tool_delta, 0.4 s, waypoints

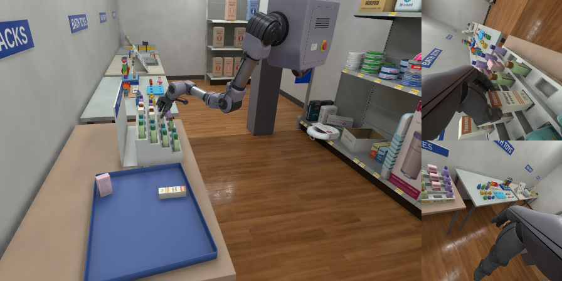R 250 274 1677, 0 100 0, -71 0 71, 96, tips 15 -12 123, 26 105 124, 5 106 125, -16 106 122, -40 102 103. L -268 544 1423, -47 87 -11, 23 0 -97, 36, tips 15 -20 124, 23 -70 125, 5 -71 125, -11 -40 60, -27 -38 55. Base. Camera 742, 1 44 90, 100 -3 0

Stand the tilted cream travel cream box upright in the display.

R500500500 L504500486500488500486t501488497i499507498m500506498r500499497l500499497 B500500500
